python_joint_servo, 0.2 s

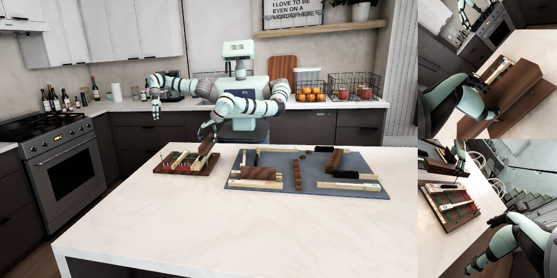R joints 135 119 -118 122 116 -70 33, 408 -392 1121, 0 0 -100, 97 25 0, 81, tips 13 -10 103, 20 89 104, 5 90 105. L joints 85 18 -46 59 116 -91 -10, 553 -73 1041, 0 1 -100, -3 100 1, 31, tips 13 -18 104, 20 -61 105, 6 -62 105. Torso joints 262. Base. Camera 1667 286 1450, -90 -29 -33, -28 96 -8
right.servo_j([2.350, 2.082, -2.054, 2.133, 2.021, -1.218, 0.571])
right.gripper.move(0.081)
right.move_thumb(0.013, -0.010, 0.103)
right.move_index(0.020, 0.089, 0.104)
right.move_middle(0.005, 0.090, 0.105)
left.servo_j([1.487, 0.321, -0.811, 1.028, 2.024, -1.592, -0.178])
left.gripper.move(0.031)
left.move_thumb(0.013, -0.018, 0.104)
left.move_index(0.020, -0.061, 0.105)
left.move_middle(0.006, -0.062, 0.105)
torso.move(0.262)
base.move(0.000, 0.000, 0.000)

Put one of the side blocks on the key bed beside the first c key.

right.servo_j([2.350, 2.082, -2.054, 2.134, 2.021, -1.219, 0.572])
right.move_thumb(0.012, -0.010, 0.103)
right.move_middle(0.006, 0.090, 0.105)
left.servo_j([1.473, 0.328, -0.802, 1.039, 2.023, -1.581, -0.189])
left.gripper.move(0.016)
left.move_thumb(0.014, -0.033, 0.101)
left.move_index(0.019, -0.052, 0.104)
left.move_middle(0.005, -0.055, 0.103)
